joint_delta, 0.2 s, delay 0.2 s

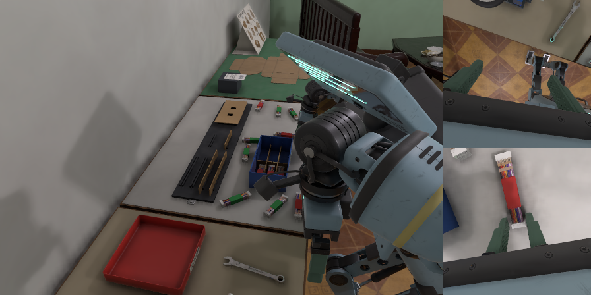R joints 127 122 -101 137 -104 72 24, 288 -501 26, 26 -4 -96, -12 -99 0, 29. L joints 44 121 26 120 136 -102 39, 314 357 330, 0 0 -100, 0 -100 0, 110. Torso joints 313. Base. Camera 387 749 781, 15 -82 -55, -99 -16 -4

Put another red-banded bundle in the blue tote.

R500501499499501497500491 B500500500
